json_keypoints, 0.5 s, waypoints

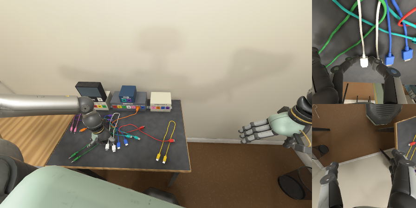R 424 -331 275, 0 0 -100, 0 100 0, 126, tips 0 -75 145, 23 74 147, 0 74 147, -23 74 147. L 336 376 18, -8 -3 -100, 23 -97 1, 19, tips 0 19 145, 23 -102 129, 0 -17 146, -23 -101 131. Base. Camera 128 18 700, 65 17 -74, 25 -97 0
{"right": {"points": [423.8, -331.3, 394.8, 423.6, -404.3, 274.8, 423.7, -258.2, 274.9], "thumb": [0.0, -75.3, 145.1], "index": [23.0, 73.7, 146.7], "middle": [0.0, 73.7, 146.7], "ring": [-23.0, 73.7, 146.7]}, "left": {"points": [344.6, 379.2, 137.2, 340.1, 356.9, 17.7, 331.0, 394.7, 17.4], "thumb": [0.0, 19.3, 144.6], "index": [23.0, -102.5, 129.1], "middle": [0.0, -17.2, 146.1], "ring": [-23.0, -100.5, 131.1]}, "base": [0.0, 0.0, 0.000]}

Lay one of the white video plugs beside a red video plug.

{"right": {"points": [424.0, -329.6, 395.7, 423.9, -402.7, 275.7, 424.0, -256.6, 275.7], "index": [23.0, 73.6, 146.8], "middle": [0.0, 73.6, 146.8], "ring": [-23.0, 73.6, 146.8]}, "left": {"points": [289.3, 350.0, 160.5, 283.1, 336.8, 41.0, 276.1, 355.9, 41.0], "thumb": [0.0, 3.4, 138.2], "index": [23.0, -96.1, 134.4], "middle": [0.0, 6.6, 135.3], "ring": [-23.0, -94.8, 135.3]}, "base": [0.0, 0.1, 0.000]}
